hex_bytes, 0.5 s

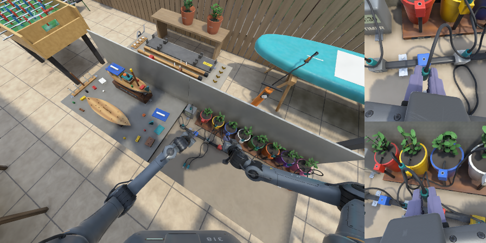R 290 772 221, 4 70 72, 97 13 -19, 13. L 78 840 266, 43 76 50, 69 8 -72, 13. Base. Head 0 66. Camera 955, 0 91 41, 100 0 0

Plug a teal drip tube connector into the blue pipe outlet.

9669E2A47955AB8504FFF8BC7C6A03885BC164EFFF800800800800800
